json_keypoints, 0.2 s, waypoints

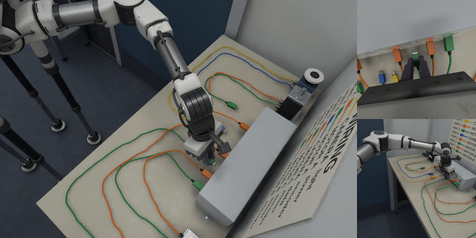R 889 -47 58, 33 -11 -94, -31 -95 0, 16. Camera 871 -346 751, -14 48 -86, 93 37 5
{"arm": {"points": [849.6, -33.7, 170.6, 894.8, -30.1, 58.0, 883.7, -64.1, 58.1]}}

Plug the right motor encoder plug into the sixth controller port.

{"arm": {"points": [873.6, -40.1, 170.4, 916.3, -44.0, 57.8, 910.0, -63.0, 57.9]}}
